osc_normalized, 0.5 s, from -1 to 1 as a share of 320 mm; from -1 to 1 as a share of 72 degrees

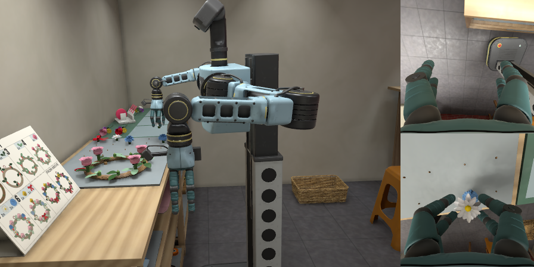R 340 -531 120, 3 3 -100, -24 -97 -4, 39, tips 18 -28 131, 19 27 131, -19 27 131, -19 -27 131. L 202 500 159, 0 0 -100, 0 -100 0, 112, tips 19 66 131, 19 -66 131, -19 -66 131, -19 66 131. Base. Camera 181 1267 513, -4 -97 -25, -100 5 -5

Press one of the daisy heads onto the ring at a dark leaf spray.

[0.111, 0.416, 0.015, 0.000, 0.000, 0.000, 0.38, 0.000, 0.000, 0.000, 0.000, 0.000, 0.000, 0.000, 0.000, 0.000, 0.000, 0.000, 0.000, 0.000, 0.001, -0.001, 0.000, 0.000, 0.000, -1.00, 0.000, 0.000, 0.000, 0.000, 0.000, 0.000, 0.000, 0.000, 0.000, 0.000, 0.000, 0.000, 0.000, 0.000, 0.000]
